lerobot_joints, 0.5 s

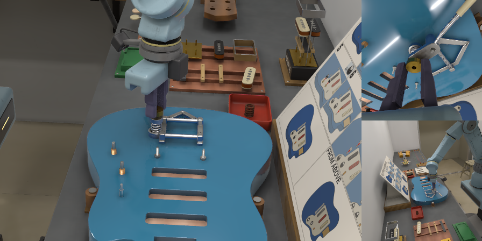R joints -20 28 -23 119 8 42 0, 488 18 100, 0 0 -100, 44 90 0, 22. Torso joints 525. Base. Camera 525 -871 583, 0 87 -50, 100 2 4
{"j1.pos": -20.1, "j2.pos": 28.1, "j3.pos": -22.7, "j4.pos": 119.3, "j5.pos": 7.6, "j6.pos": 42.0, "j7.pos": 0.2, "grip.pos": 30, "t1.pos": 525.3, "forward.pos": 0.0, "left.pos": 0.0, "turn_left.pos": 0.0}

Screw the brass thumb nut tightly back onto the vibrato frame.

{"j1.pos": -33.3, "j2.pos": 33.6, "j3.pos": -42.7, "j4.pos": 118.1, "j5.pos": 21.8, "j6.pos": 48.2, "j7.pos": 48.2, "grip.pos": 19, "t1.pos": 524.9, "forward.pos": 0.0, "left.pos": -0.2, "turn_left.pos": 0.0}
